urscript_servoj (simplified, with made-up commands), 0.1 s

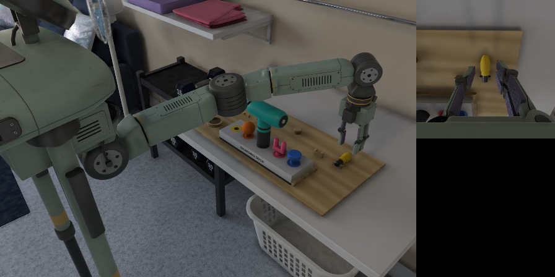R joints 13 99 88 36 88 97 -44, 834 -364 82, 4 0 -100, -9 -100 0, 43. Torso joints 618. Base. Camera -52 -693 738, 55 60 -59, 71 -70 -5
servoj([0.2327, 1.7252, 1.5361, 0.6204, 1.5406, 1.6850, -0.7626])
rq_move(163)
set_torso([0.618])
set_base([0.000, 0.000, 0.0000])

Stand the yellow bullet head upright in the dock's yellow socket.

servoj([0.2275, 1.7180, 1.5379, 0.6313, 1.5429, 1.6774, -0.7639])
